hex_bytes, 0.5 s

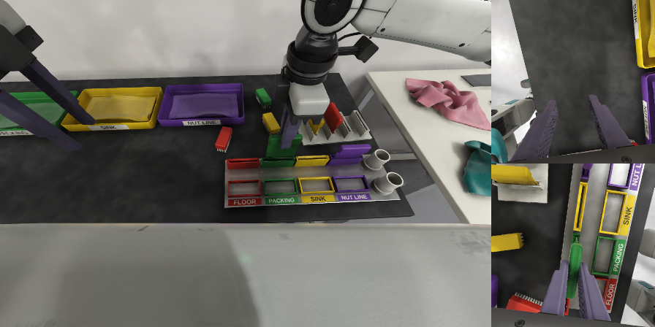R 94 328 257, 0 100 -1, 4 -1 -100, 15. L -311 242 210, 0 100 0, -1 0 100, 50. Base. Head 0 60. Camera 464, 0 87 50, 100 0 0

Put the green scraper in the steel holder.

7F3801864800800800FFE8008008008008008009C8800800800800800
